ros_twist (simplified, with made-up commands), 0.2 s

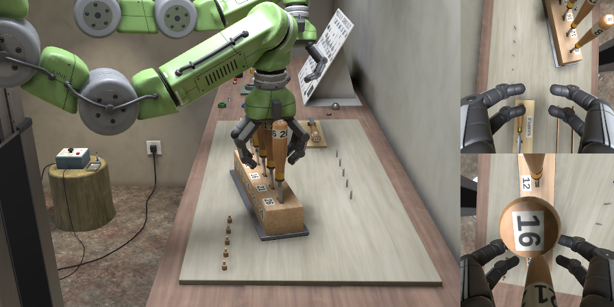R 476 -29 130, -1 5 -100, 97 25 0, 60, tips 18 -38 139, 18 38 139, -18 38 139, -18 -38 139. L 544 270 201, 1 -34 -94, -100 -3 0, 35, tips 18 25 131, 18 -25 131, -18 -25 131, -18 26 131. Base. Camera 472 -992 535, -7 92 -38, 100 6 -3

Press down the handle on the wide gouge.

right_twist: {linear: {x: 0.002, y: 0.001, z: 0.032}, angular: {x: 0.00, y: 0.00, z: 0.00}}
right_gripper: {position: 0.060}
right_thumb: {thumb_x: 0.000, thumb_y: 0.000, thumb_z: 0.000}
right_index: {index_x: 0.000, index_y: 0.000, index_z: 0.000}
right_middle: {middle_x: 0.000, middle_y: 0.000, middle_z: 0.000}
right_ring: {ring_x: 0.000, ring_y: 0.000, ring_z: 0.000}
left_twist: {linear: {x: 0.002, y: 0.000, z: -0.002}, angular: {x: 0.00, y: 0.00, z: 0.00}}
left_gripper: {position: 0.034}
left_thumb: {thumb_x: 0.000, thumb_y: 0.000, thumb_z: 0.000}
left_index: {index_x: 0.000, index_y: 0.000, index_z: 0.000}
left_middle: {middle_x: 0.000, middle_y: 0.000, middle_z: 0.000}
left_ring: {ring_x: 0.000, ring_y: 0.000, ring_z: 0.000}
cmd_vel: {linear: {x: 0.000, y: 0.000}, angular: {z: 0.00}}
